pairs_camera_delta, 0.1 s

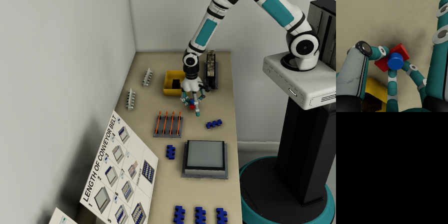R 119 -49 1685, 6 78 62, -99 -3 13, 26, tips 0 -22 145, 102 -33 139, 11 17 146, -11 17 146, -104 -34 137. Base. Camera 1056, -6 -78 -62

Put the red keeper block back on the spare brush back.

position x=-2 y=-26 z=-21 rotation rx=+0.0 ry=+0.0 rz=+0.0 grip=-15 thumb thumb_x=+0 thumb_y=+14 thumb_z=-8 index index_x=-5 index_y=+2 index_z=+3 middle middle_x=-6 middle_y=-10 middle_z=-6 ring ring_x=+5 ring_y=-12 ring_z=-6 little little_x=+6 little_y=+2 little_z=+4 | base forward=+0 left=+0 turn_left=+0.0
